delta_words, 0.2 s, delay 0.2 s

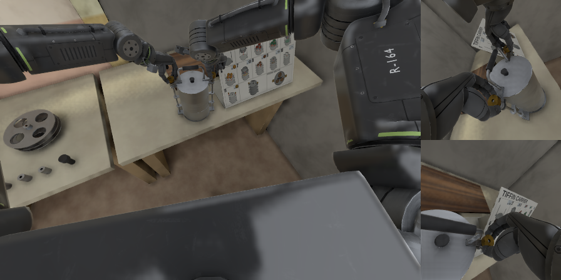R 8 407 487, 0 100 0, 40 0 92, 17, tips 11 26 104, 21 55 105, 5 56 105, -8 33 49, -17 33 44. L -149 408 466, 0 100 1, -61 1 -79, 17, tips 13 -24 104, 20 -55 105, 5 -54 105, -8 -34 48, -18 -34 44. Base. Camera 616, 0 89 46, 100 0 0

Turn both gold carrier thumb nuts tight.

R right 0 ccw 4 close 14t501504499i500498499m500498499r499501499l500501499 L right 0 ccw 4 close 15t500496499i500502500m500502499r500500500l500500500 B500500500
